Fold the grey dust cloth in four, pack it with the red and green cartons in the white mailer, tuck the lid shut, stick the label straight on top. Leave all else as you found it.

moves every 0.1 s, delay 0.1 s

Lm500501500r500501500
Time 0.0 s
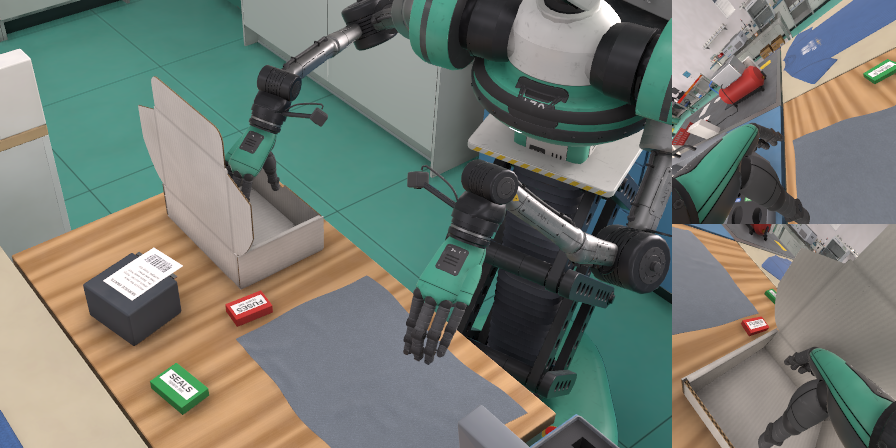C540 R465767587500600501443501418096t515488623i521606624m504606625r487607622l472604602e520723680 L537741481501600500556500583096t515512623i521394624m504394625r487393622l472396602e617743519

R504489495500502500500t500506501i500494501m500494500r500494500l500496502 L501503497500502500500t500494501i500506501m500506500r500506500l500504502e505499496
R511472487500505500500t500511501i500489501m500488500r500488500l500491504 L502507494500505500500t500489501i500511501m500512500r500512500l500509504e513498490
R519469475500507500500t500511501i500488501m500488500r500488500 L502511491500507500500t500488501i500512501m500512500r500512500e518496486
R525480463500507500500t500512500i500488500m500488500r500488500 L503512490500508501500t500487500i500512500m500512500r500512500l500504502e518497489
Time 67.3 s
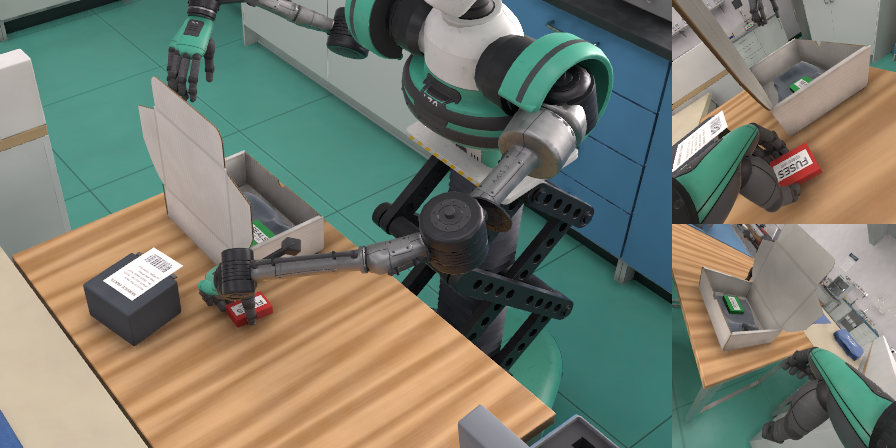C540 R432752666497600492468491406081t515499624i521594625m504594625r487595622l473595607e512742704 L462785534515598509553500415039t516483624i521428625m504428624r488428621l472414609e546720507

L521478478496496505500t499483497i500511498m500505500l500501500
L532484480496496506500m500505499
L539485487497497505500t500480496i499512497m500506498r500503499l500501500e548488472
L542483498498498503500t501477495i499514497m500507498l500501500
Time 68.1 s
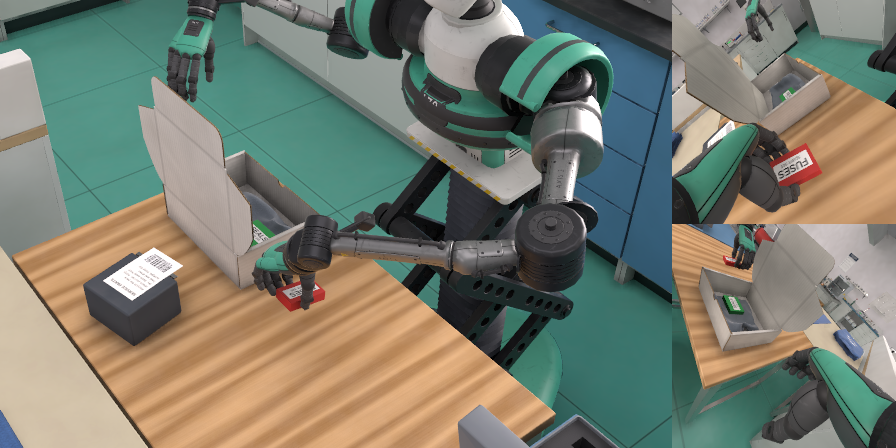C540 R432752666497600492468491406081t515499624i521594625m504594625r487595622l473595607e512742704 L488767531503600502560500420039t515483624i521429625m504428625r488428622l472418609e580710488

L502481544e487490501
L487487546
L475494546t500482497i499510498m501505499r500503499l500501500
L468496545
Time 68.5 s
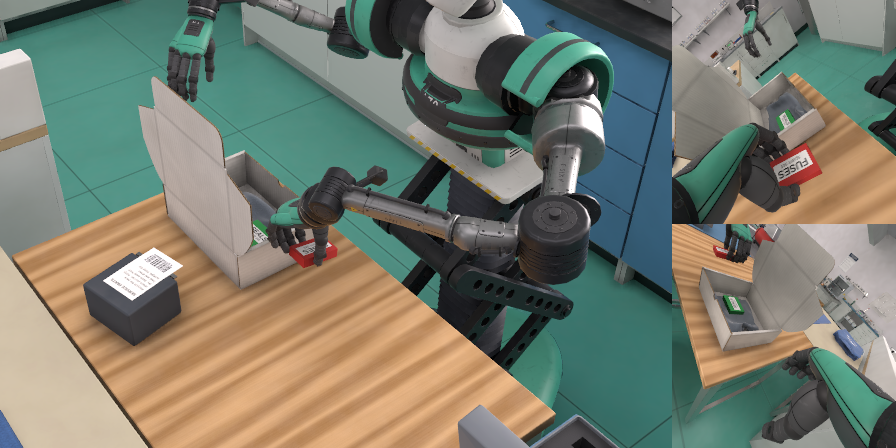C540 R432752666497600492468491406081t515499624i521594625m504594625r487595622l473595607e512742704 L489760547503600502560500420039t515483624i522429625m504428625r488428622l472418609e574708489

L468497546t500481496i499511497l500501500e453499520
L469497547t500478495i500512497m500506498l500501500e455497523
L469498546t501475494i500514497m500507498e457499527
L468498546501500500500t501474494l500502500e458500531
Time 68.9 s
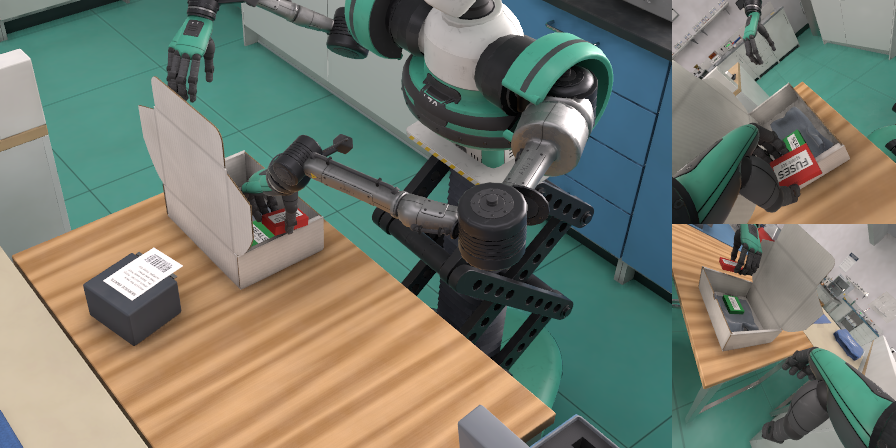C540 R432752666497600492468491406081t515499624i521594625m504594625r487595622l473595607e512742704 L475759567504600502560499420040t515483624i521429625m504428625r487428622l472419609e554708497

L468498547e460499534
L469499546
L470502545
L474510539500499501500l500502500
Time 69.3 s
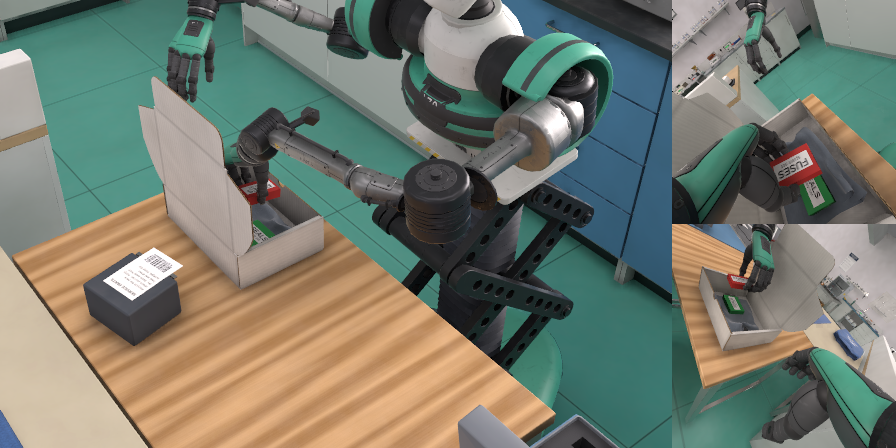C540 R432752666497600492468491406081t515499624i521594625m504594625r487595622l473595607e512742704 L462759586505600503559499420039t515483624i522429626m504428625r487428622l472421609e537707512

L479520531
L485532521
L492543511
L497543504l500502500
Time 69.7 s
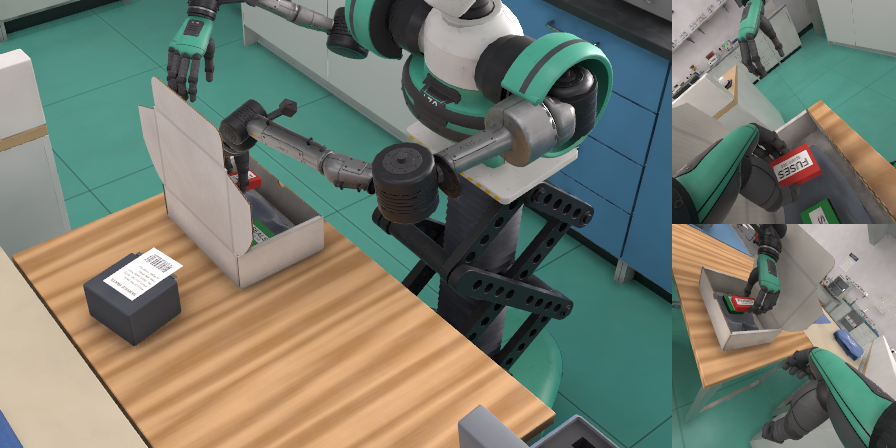C540 R432752666497600492468491406081t515499624i521594625m504594625r487595622l473595607e512742704 L453767600505600503560499420039t515483624i522429626m504428625r487428622l472423609e528712526

L499534501e504524509
L500523500e504517506
L500515500t501478495i499513497m500506498l500502500
L500509499t500489498i499506499m500503499r500501500l500501500
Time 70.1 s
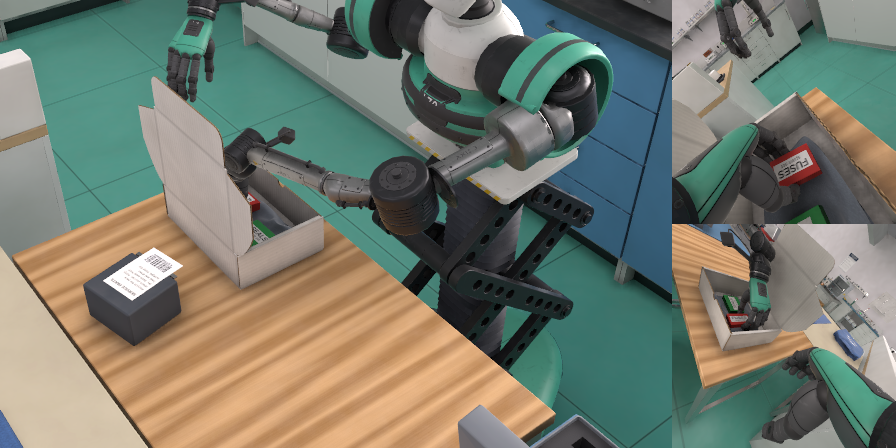C540 R432752666497600492468491406081t515499624i521594625m504594625r487595622l473595607e512742704 L452781601505600503560500420039t515483624i522429626m504428625r487428622l472425609e529721531

Lt500499500i501500500m500501500r500501500l500499500
Lt500501500i500499500m500499500r500499500l500498500
Lt500501500i500498500m500498500r500498500l500497500
Lt500501500i500498500m500498500r500497500l500497500
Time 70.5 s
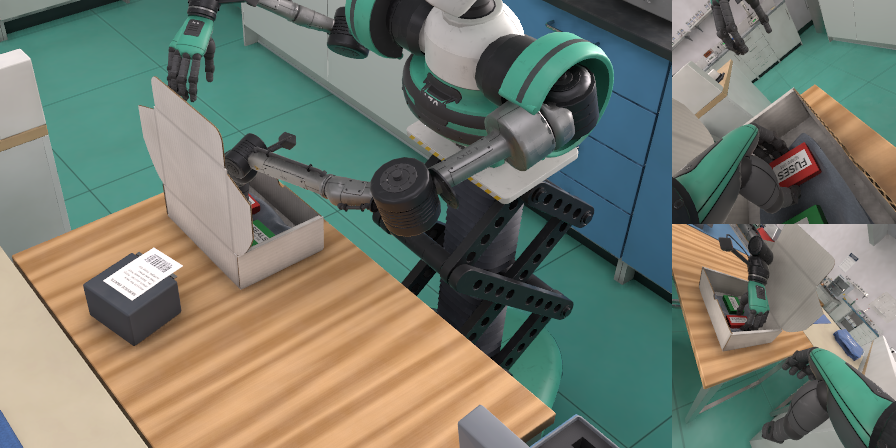C540 R432752666497600492468491406081t515499624i521594625m504594625r487595622l473595607e512742704 L452783601504600503560500420043t515485624i522428626m504427625r487428622l472425609e529722531

Lt500502500i500497500m500497500r500496500l500496500
Lt500507500i500489500m500491500r500489500l501495500
Lt500505500i499488499m500490500r500488500l501495500
Lt500502500i499489499m500494500r500490499l500496500
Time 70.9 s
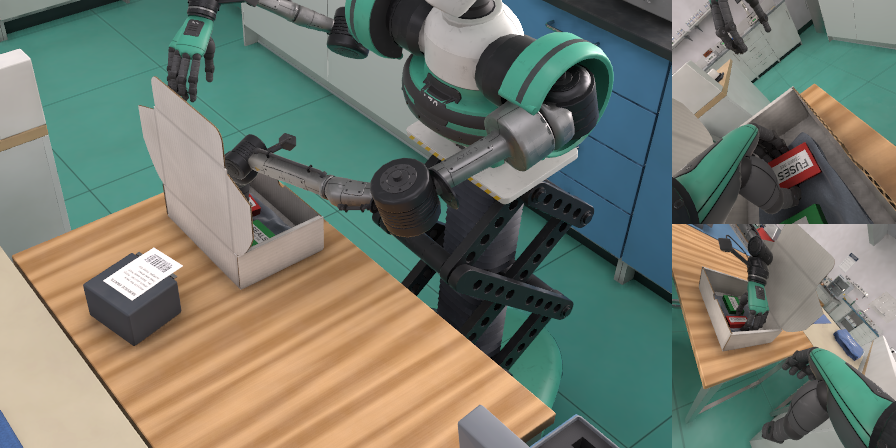C540 R432752666497600492468491406081t515499624i521594625m504594625r487595622l473595607e512742704 L452784601504600503560500420050t515488624i522423626m504422625r487422622l472420609e529722531

Lt500499500i500498500m500499500r500498500l500497500
L500488500i500502500r500502500l500498500
L500466500t500499500i500504500
L501453499i500502500r500502500
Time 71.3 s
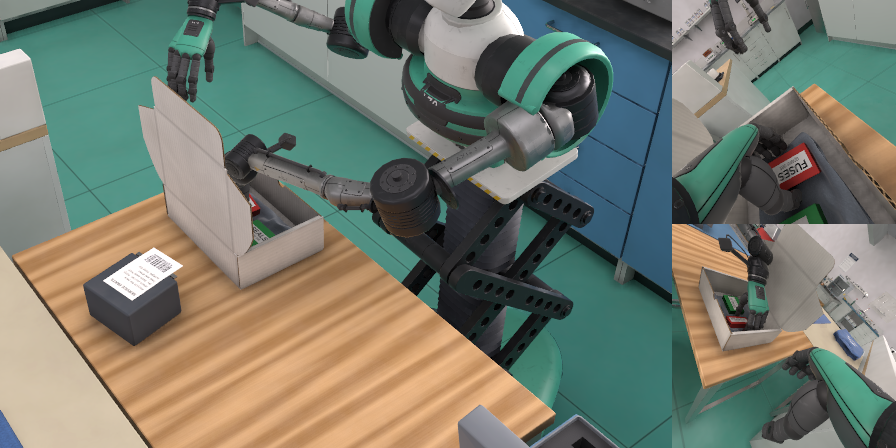C540 R432752666497600492468491406081t515499624i521594625m504594625r487595622l473595607e512742704 L452782601504600503560500420059t515490624i521415625m504417625r487415622l472415609e529721531

L502453497e498477489
L504461494500496501500e501478485
L507470491500490503500
L510480488500485505500
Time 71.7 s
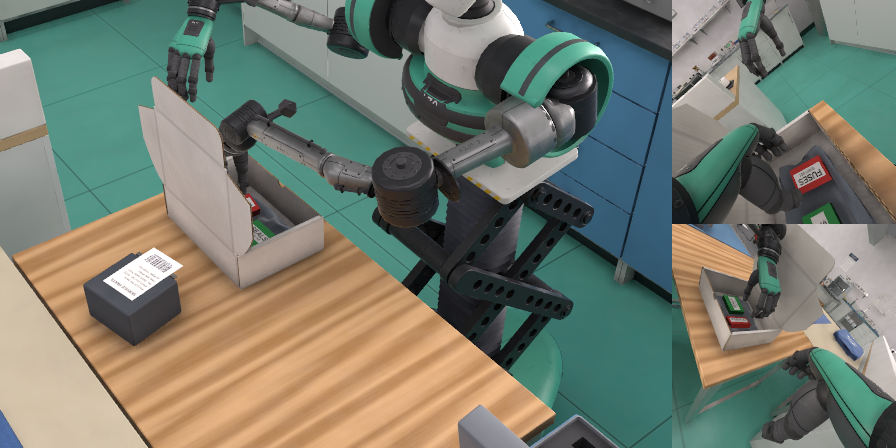C540 R432752666497600492468491406081t515499624i521594625m504594625r487595622l473595607e512742704 L452763600503600503562500421057t515490624i521417625m504417625r487416622l473415609e529712525

L513487486500483505500
L514491485501483505500t500505500i500495500m500494500r500494500l500497500
L514493484501483506500t500511500i500489500m500489500r500489500l500493499
L514493484500483506500t500516500i500485500m500484500r500484500l500489497
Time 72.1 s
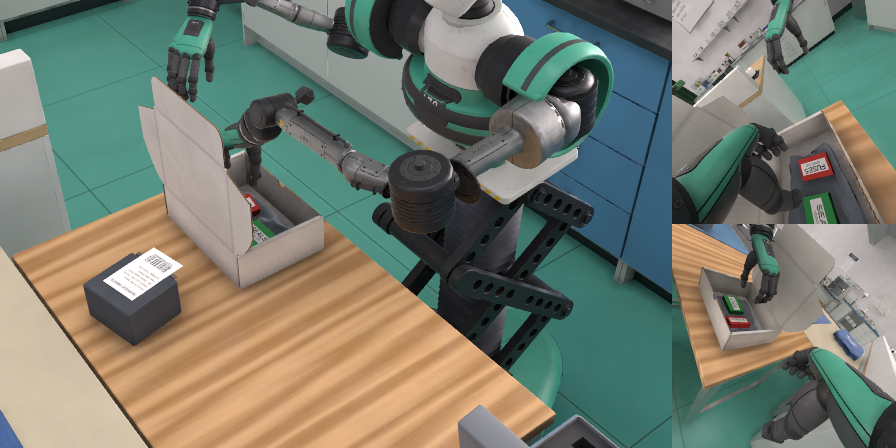C540 R432752666497600492468491406081t515499624i521594625m504594625r487595622l473595607e512742704 L457757594494600503578506438059t515490624i521416625m504416625r487415622l472414609e535708515

L514492484500483505500t500517499i500487500m500483500r500484500l500488495e513496485
L513492485500482505500t500512499i500491500m500487500r500491500l500488494e512498487
L513492485500482506500i500495500m500493500r500493500e511501489
L513493485500483506500i500496499
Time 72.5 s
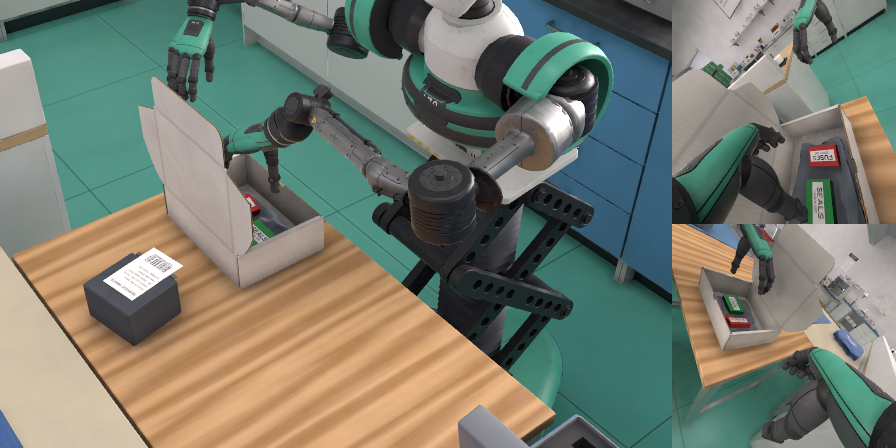C540 R432752666497600492468491406081t515499624i521594625m504594625r487595622l473595607e512742704 L462753587485599501591514460096t515510624i521398625m504396625r487397622l473400605e541707507

L513493484500483505500
L513493484500482505500t500501500
L513493485500482506500
L513493485500483506500
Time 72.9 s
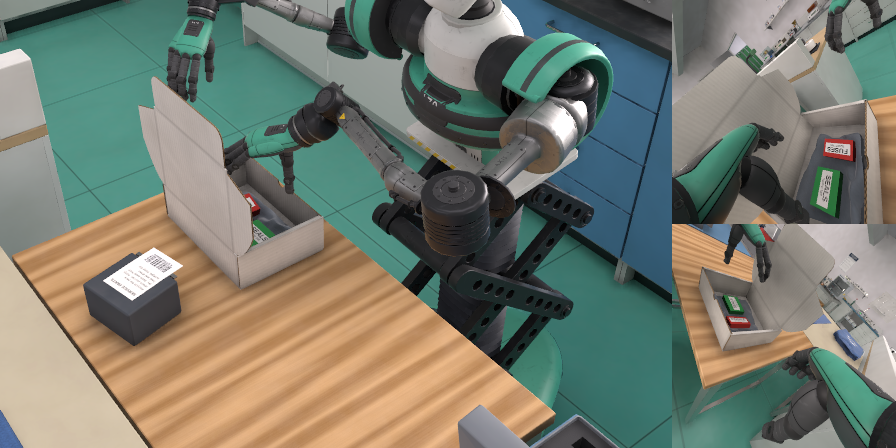C540 R432752666497600492468491406081t515499624i521594625m504594625r487595622l473595607e512742704 L468750580476597496596523485096t515512623i521395624m504394625r487393622l472396603e545709504

L513493485500483505500e502501499
L513493485500482505500
L513493485500482506500
L513494485500482505500
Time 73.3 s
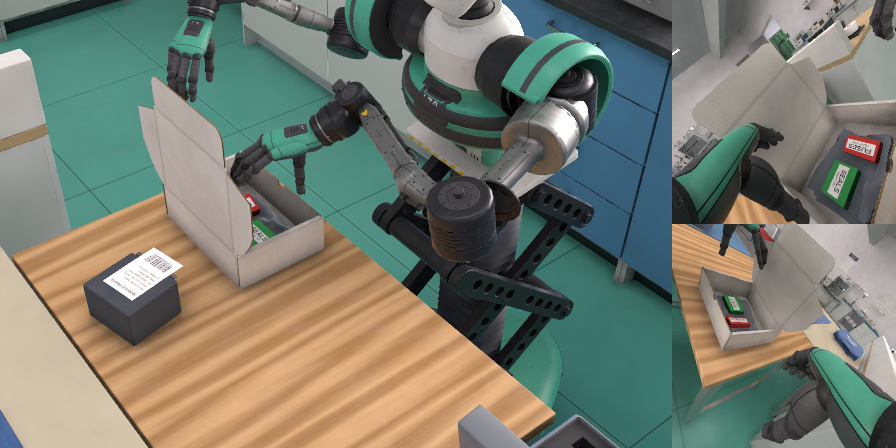C540 R432752666497600492468491406081t515499624i521594625m504594625r487595622l473595607e512742704 L473747574469594490594532510096t515512623i521394624m504394625r487393622l472396602e547710503

L513494485499482505500
L513493485499483505500e495501504
L513494485499483505500e495501505
L512494485500482505500e494502506
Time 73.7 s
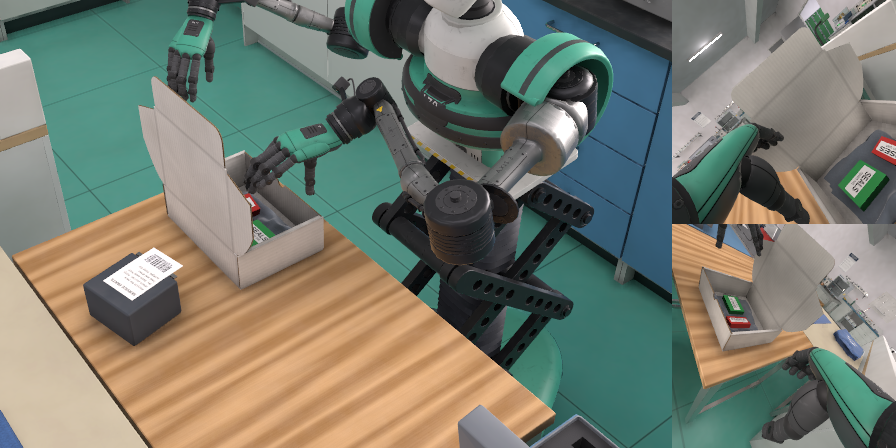C540 R432752666497600492468491406081t515499624i521594625m504594625r487595622l473595607e512742704 L478744567464591482585541533096t515512623i521394624m504394625r487393622l472396602e546712503

L512493485500482505500e494502507
L510495488499486503500e494501505
L505498495499493501500
hold
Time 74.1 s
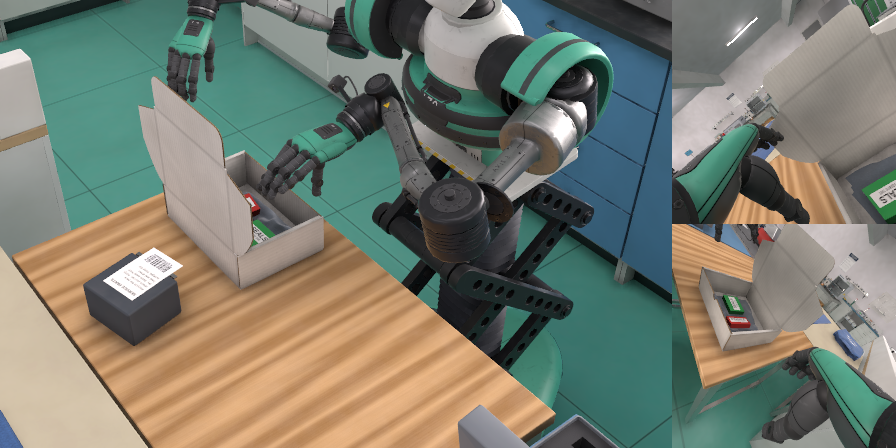C540 R432752666497600492468491406081t515499624i521594625m504594625r487595622l473595607e512742704 L483740560462588473571547552096t515512623i521394624m504394625r487393622l472396602e544712505

hold
hold
L500500500 B499499500
B496494500
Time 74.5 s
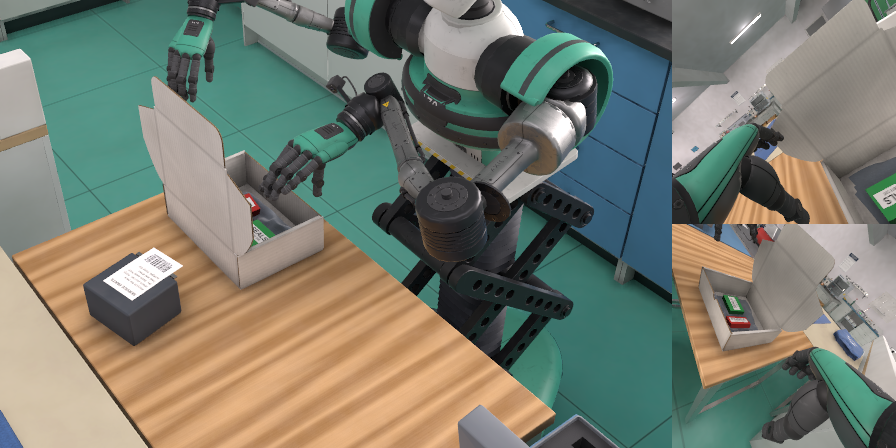C540 R432752666497600492468491406081t515499624i521594625m504594625r487595622l473595607e512742704 L483741560462588472570547553096t515512623i521394624m504394625r487393622l472396602e544713506

B493488501
B489482501
B485477501
B481471502
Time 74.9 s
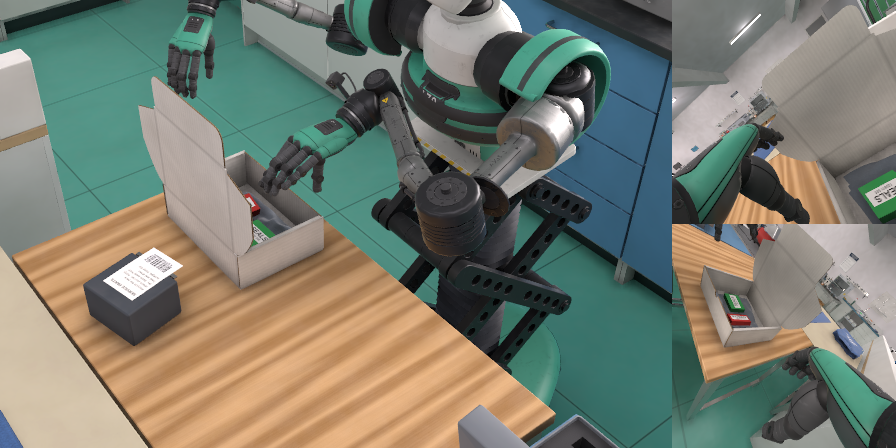C540 R432752671497600492469492405081t515499624i521594625m504594625r487595622l473595607e511742709 L483741565462588472570547553096t515512623i521394624m504394625r487393622l472396602e544713511

B479467502
B477464502
B476461502
B474459502
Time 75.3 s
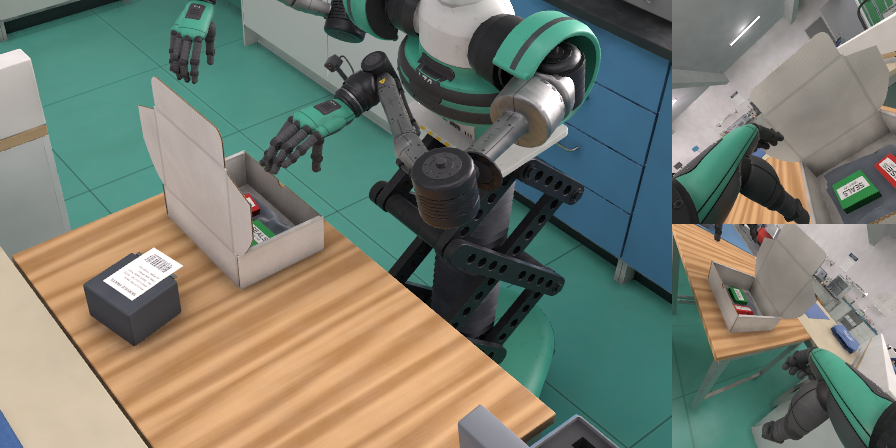C540 R430752689497600492469491405081t515499624i521594625m504594625r487595622l473595607e509742730 L483741583463588472570547554096t515512623i521394624m504394625r487393622l472396602e543713532

B474459502
B475460502
B476461502
B477464502
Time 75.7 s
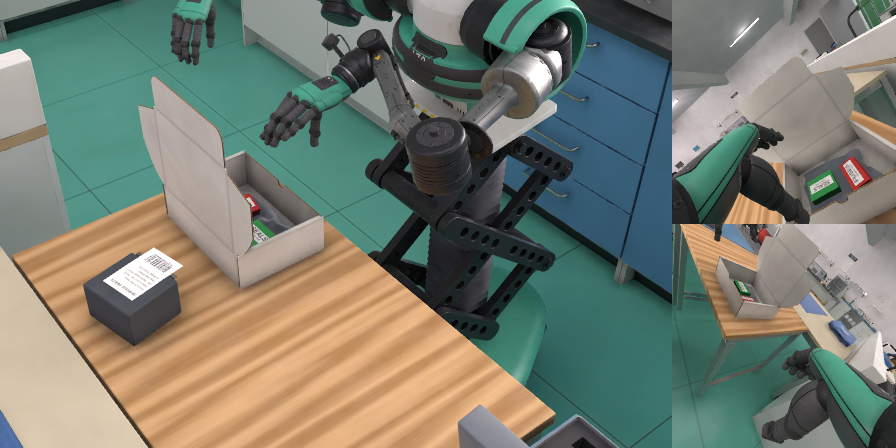C540 R429752706497600492470491405081t515499624i521594625m504594625r487595622l473595607e508742745 L482740601463588471570547554096t515512623i521394624m504394625r487393622l472396602e543713547

L500500499 B479468502
B482472502
B486477501
B489483501
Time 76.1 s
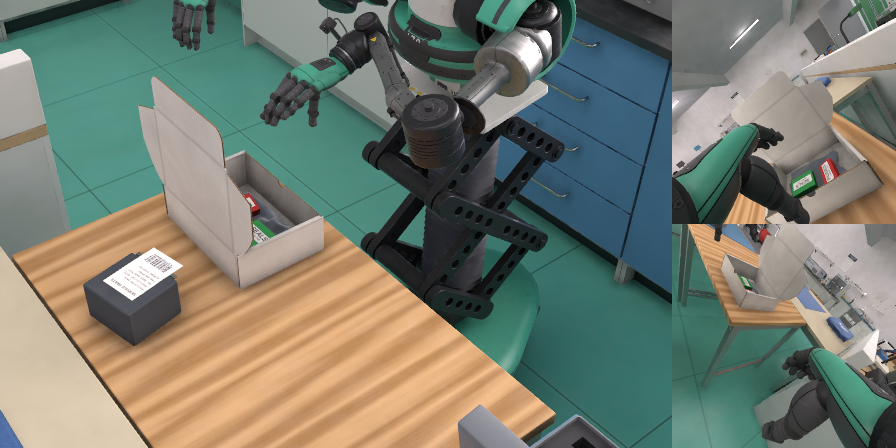C540 R428752722497600492470491405081t515499624i521594625m504594625r487595622l473595607e506742761 L481741617463588471570547554096t515512623i521394624m504394625r487393622l472396602e542713564

B493489501
hold
hold
hold
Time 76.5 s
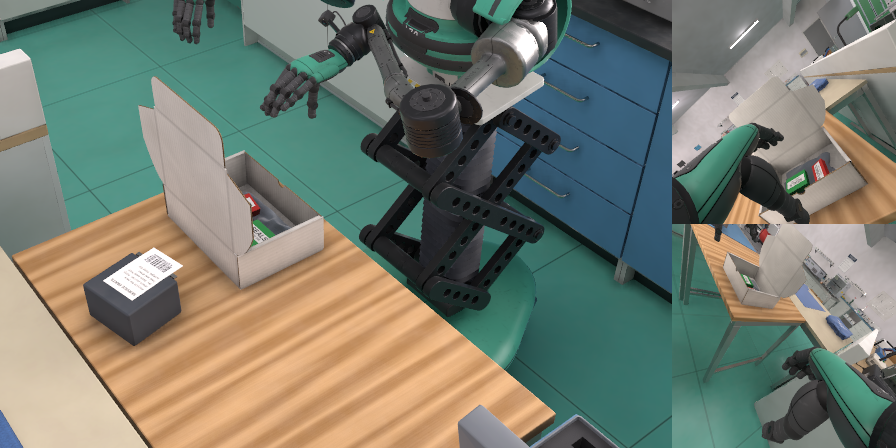C540 R427752728497600491470491405081t515499624i521594625m504594625r487595622l473595607e506742767 L480740623463588471569547554096t515512623i521394624m504394625r487393622l472396602e542713569

L490491488496500506500
L480482478491500512500
L476479473489501514500
L477480472489501514500e510481489
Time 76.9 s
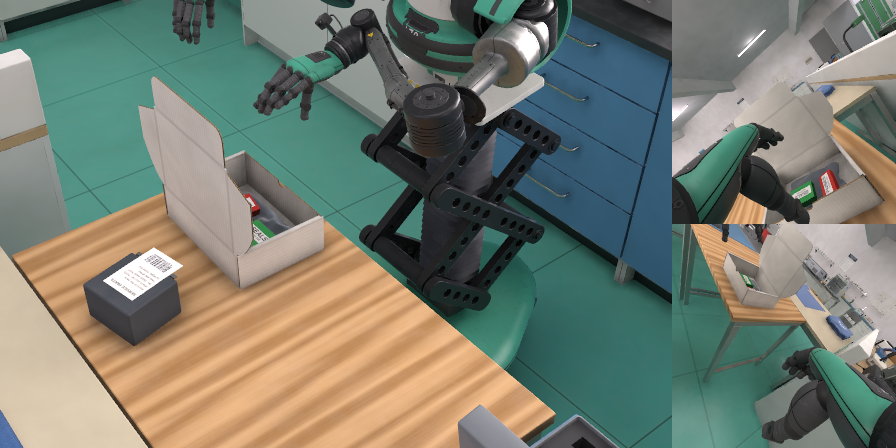C540 R427752727497600492470491405081t515499624i521594625m504594625r487595622l473595607e506742767 L476737618456583466565556551096t515512623i521394624m504394625r487393622l472396602e543710567

L477480471489500514500e509482490
L476479472490500514500e509486492
L476480472490501514500e509489493
L476480472489501515500e508490494
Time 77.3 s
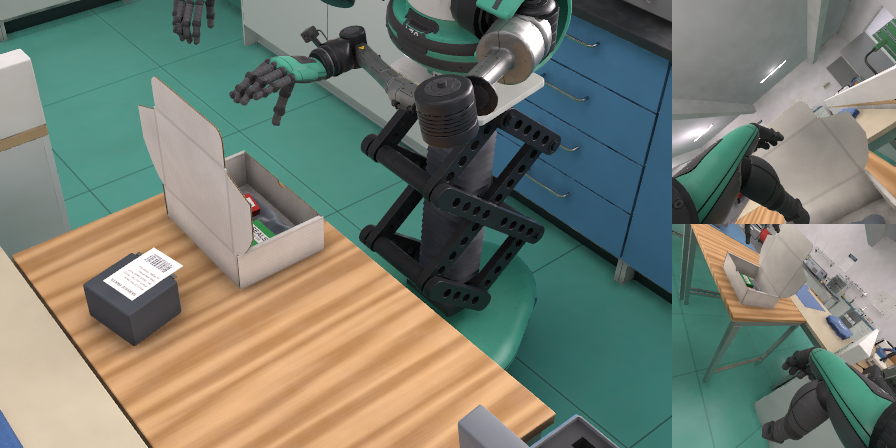C540 R427752727497600492470491405081t515499624i521594625m504594625r487595622l473595607e506742767 L465727605441566454552575540096t515512623i521394624m504394625r487393622l472396602e547703563

L475481471489501515500e506492496
L474482472490501514500e503494498
L472487472492500512500e500497500
L469494472493500509500e496501502
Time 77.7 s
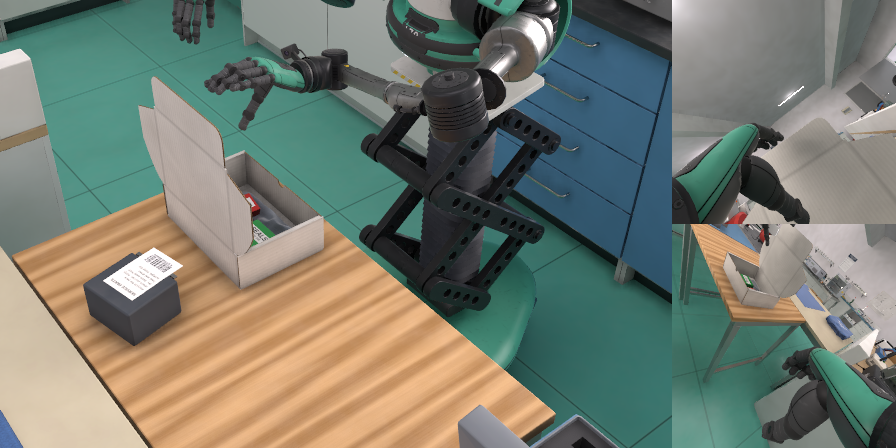C540 R427752727497600492470491405081t515499624i521594625m504594625r487595622l473595607e506742767 L452717591427542445534591525096t515512623i521394624m504394625r487393622l472396602e550699561

L468504474496501505500e494504504
L471513478499501502500e493507505
L483514487e494506505
L495512496
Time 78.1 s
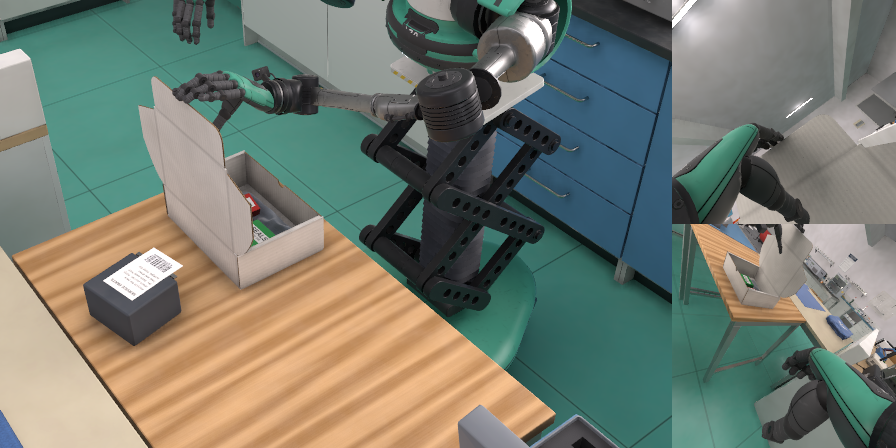C540 R427752727497600492470491405081t515499624i521594625m504594625r487595622l473595607e506742767 L441718581425534444528594520096t515512623i521394624m504394625r487393622l472396602e548700563

hold
Li499506502
Li499508503m500502500r501503500
Li499509503
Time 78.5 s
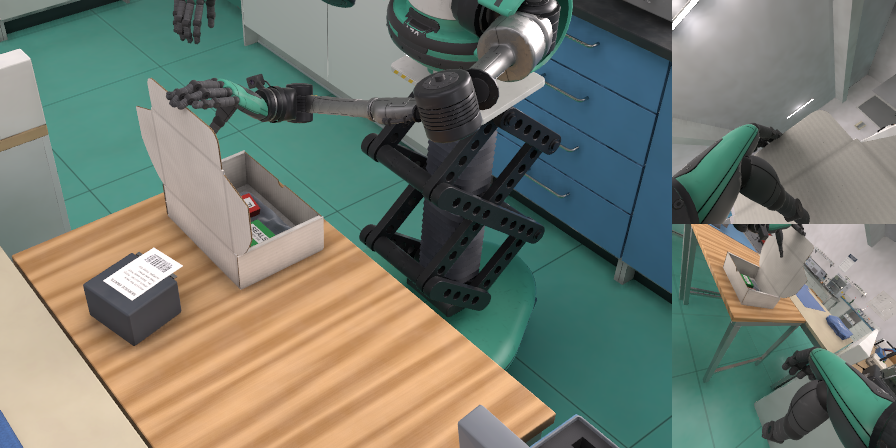C540 R427752727497600492470491405081t515499624i521594625m504594625r487595622l473595607e506742767 L439720580424533444527594520096t515512623i521389622m504392625r487391621l472396602e547701563

L501505501i500510504r501504501
L505506504i500511504r500504501
L509506507i500511504m500502501r500505502
L511508509i499513504
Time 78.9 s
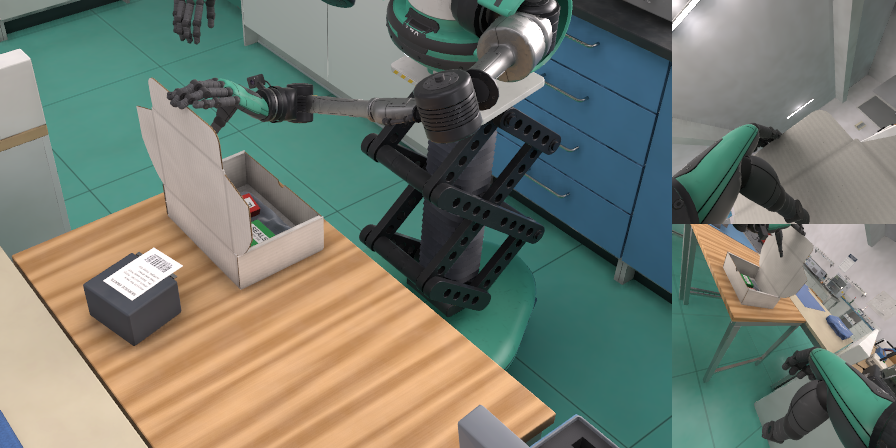C540 R427752727497600492470491405081t515499624i521594625m504594625r487595622l473595607e506742767 L440720581424533444526594520096t515512623i521389622m504393625r488391621l472396602e547701563

L513510509i499513505m500503501
L514514510i499514504r500505501
L514517510i500515505e500505500
L513522510i500517505r500506502e499506501
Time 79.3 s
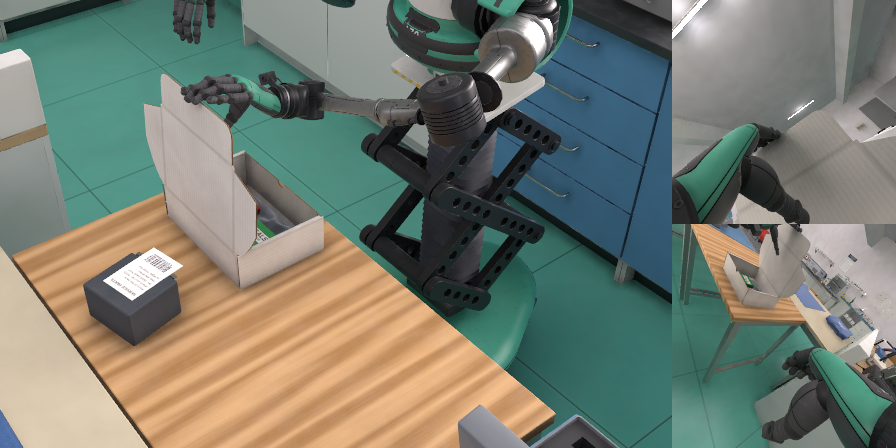C540 R427752727497600492470491405081t515499624i521594625m504594625r487595622l473595607e506742767 L446720585424532444525595519096t515512623i521389622m504393625r487391621l472396602e549703562

L512526509i500518506r501507502e499510502
L510531507i499521507e499513502
L508534505i499522507m500505501r501509503e498514503
L506526504i499517505m500501500r500504501e498511503
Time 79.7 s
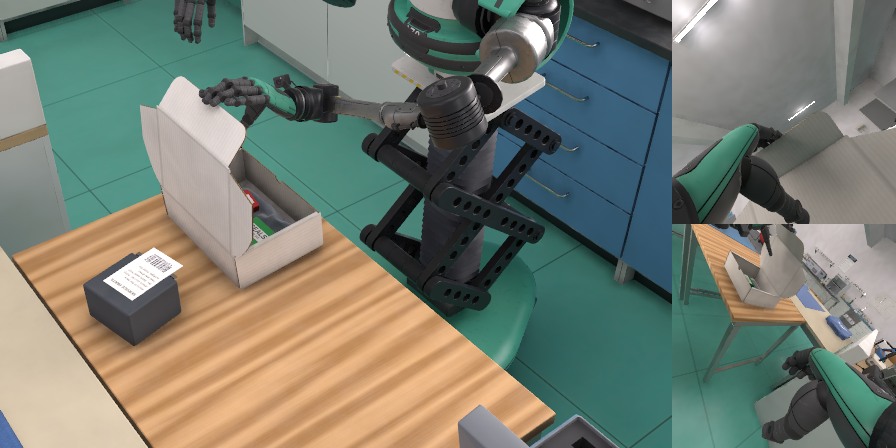C540 R427752728497600492470491405081t515499624i521594625m504594625r487595622l473595607e506742767 L452727590424532444526595519096t515512623i521393624m504394626r488395622l472396602e548705563

L507520505m500498499r499497499
L506519504i500506501r499495499
L504520502501499499500i500502501
L501522500i500501500
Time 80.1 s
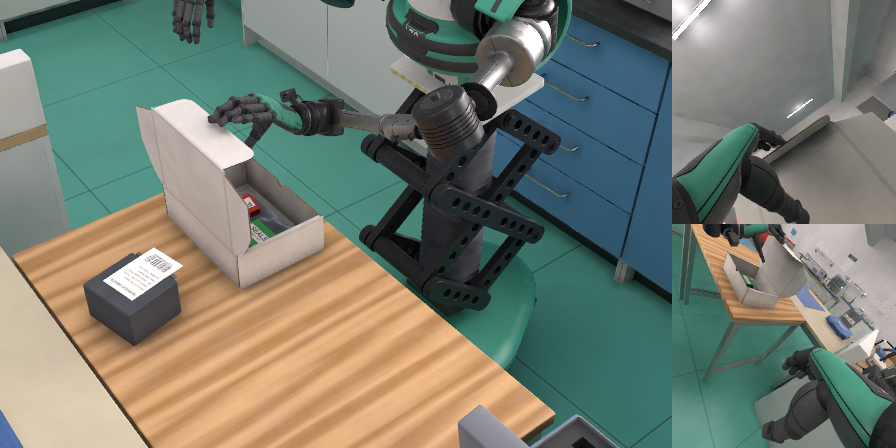C540 R427752727497600492470491405081t515499624i521594625m504594625r487595622l473595607e506742767 L454735592424533444527594520096t515512623i521404627m504394625r487395622l472396602e548710564

L499522500i500501500
L498520498i500499500e497507505
L497519497i500497499e496506505
L495519496i500496499
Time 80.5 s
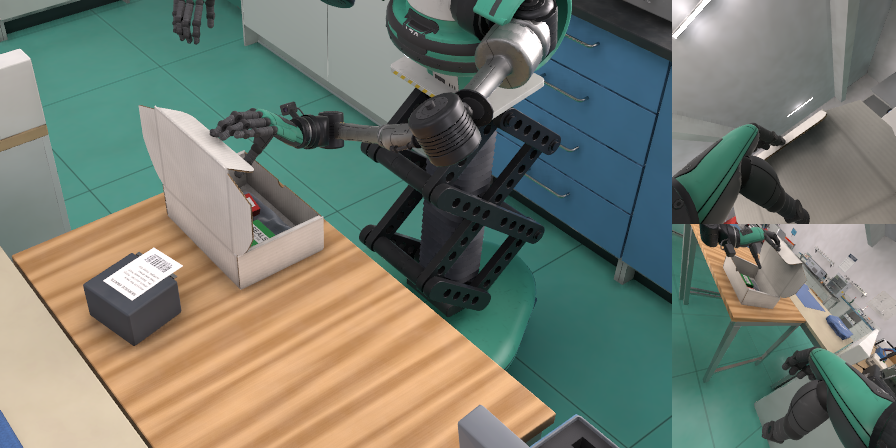C540 R427752727497600492470491405081t515499624i521594625m504594625r487595622l473595607e506742767 L453744591424533444526594520096t515512623i521400626m504394625r487393622l472396602e546714566

L493518495i500498499
L495511497i500499500e508519501
L498505499e518530499
Li500499500m500502501e524535500
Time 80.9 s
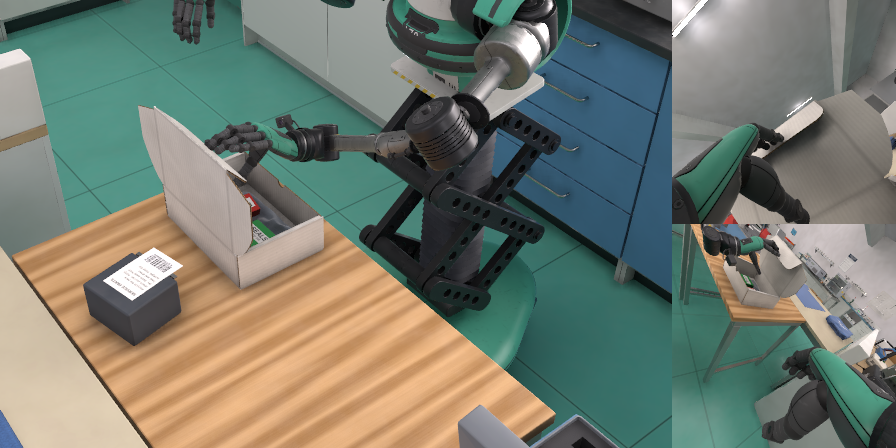C540 R427752727497600492470491405081t515499624i521594625m504594625r487595622l473595607e506742767 L451749590424533444526594520096t515512623i521396625m504392625r487393622l472396602e547719567

Le524536504
L500501499501500500500e524535507
L500501499m500504501e523535510
Li500502501e523534513
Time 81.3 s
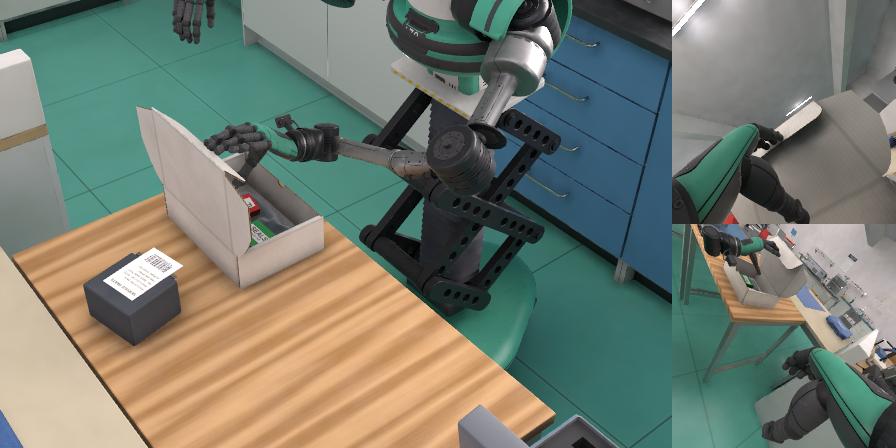C540 R427752727497600492470491405081t515499624i521594625m504594625r487595622l473595607e506742767 L451749590425534444527594520096t515512623i521393624m504391625r487393622l472396602e557733568

L501501499m500505501e522534517
Le521532520
L500501499m500505501e520531524
L500501499e519530527
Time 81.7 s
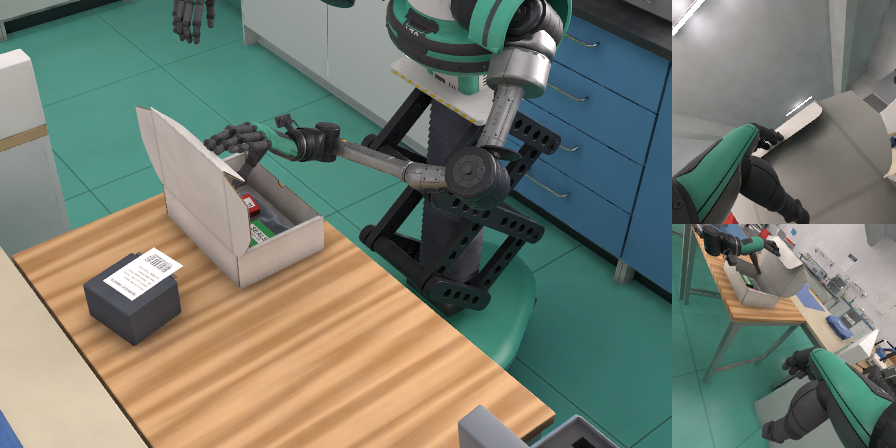C540 R427752727497600492470491405081t515499624i521594625m504594625r487595622l473595607e506742767 L451749590425534444528594520096t515512623i521394624m504392625r487393622l472396602e566747575

L501501498m500505501e518528530
Le516526533
L501501498501499500500e514524536
R500499497t500498500i500503500m500503500r500502500l500502499 L503499499e514522537
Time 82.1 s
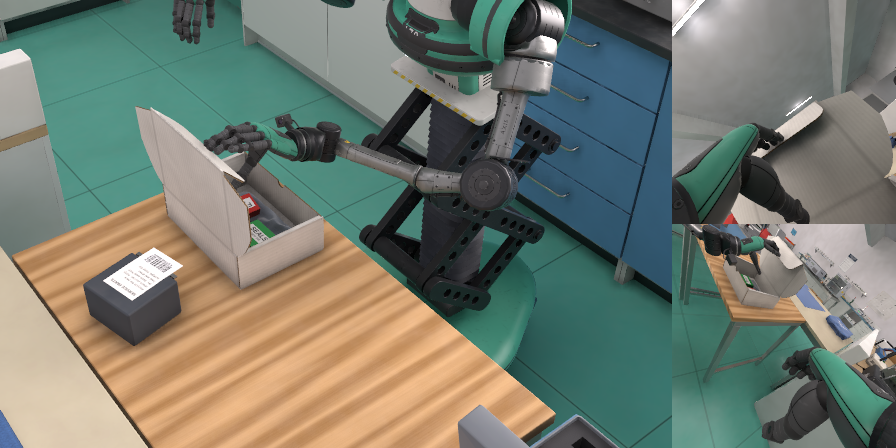C540 R427752727497600492470491405081t515499624i521594625m504594625r487595622l473595607e506742767 L451749590424534444528594520096t515512623i521395625m504393625r487393622l472396602e574761591

R500494485498496501500t500492500i500508500m500508500r500508500l499506497 L515487507502500497500e519515526
R500488472497492502500t500489499i500508500m500512500r500511500l500508496 L529474514504502494500m499504500
R501484466496491503500 L534468512507503491500i500499500
R502484464496491503500i500504499l500505497 L533471504508504489500
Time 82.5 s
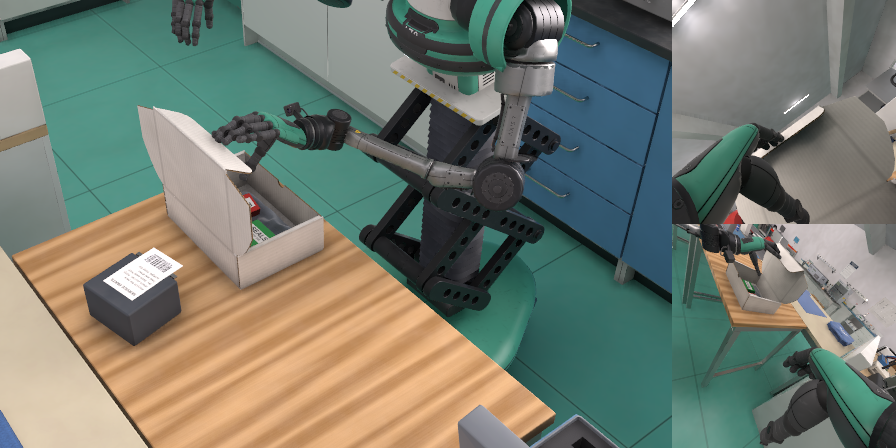C540 R427750721497599489476489404096t515491624i521602625m504602626r487603622l472599605e503742766 L457744594425539446532592522096t515512623i521396625m504396626r487393622l472396602e581765597

R501485464495491503500 L531474494508506487500m499500500e517494483
R500485465495490503500 L529477486508507486500i500499500m500497500e514488473
R500485465496490503500 L528479482509507485500e510484468
R501484465496491503500 L527480480509507484500m501497500e507481467
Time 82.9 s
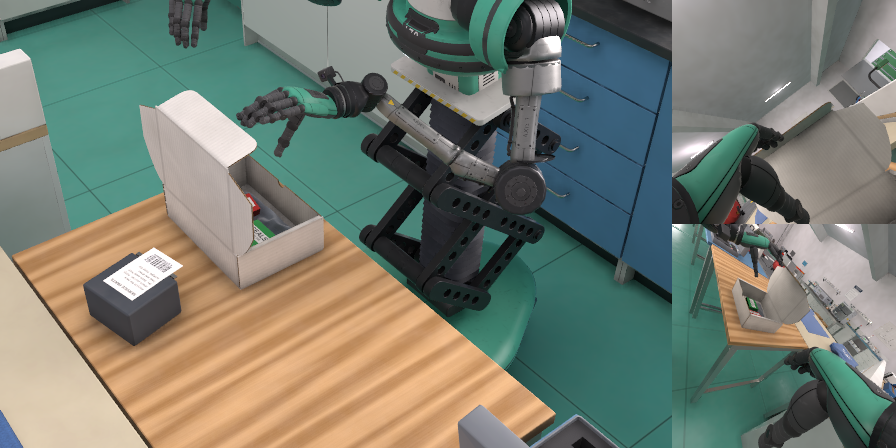C540 R427743706494598483490482402096t515488623i521606624m504607625r487606622l473602604e496740765 L471734592431558458551581529096t515512623i521394624m503396626r487393622l472396602e589762591

R501485465495491503500 L524482479509507485500e505478467
R501485465495491503500 L519484479507508486500e506476468
R500485465495491502500 L514486480502512491500e517474471
R500485465495491502500 L509488480497516496500e530472474
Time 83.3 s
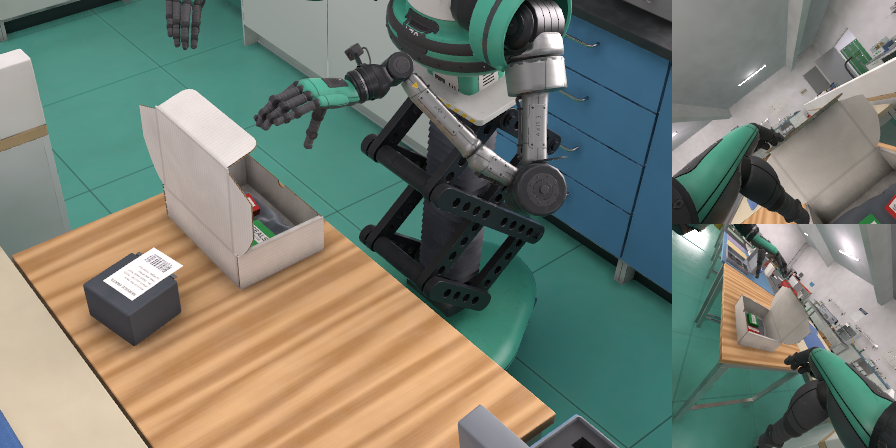C540 R427737690493597476505477403096t515488623i521606624m504607625r487606622l473601604e488736763 L481727584442577472570564531096t515512623i521396625m504394626r487393622l472396602e592754577

R501485465495491503500 L505490479494518499500e535469476
R501484465495491503500 L503491478494519500500e533465478
R500485466495491503500 L502491478494519500500
R500485465495491503500 L501491478494519500500
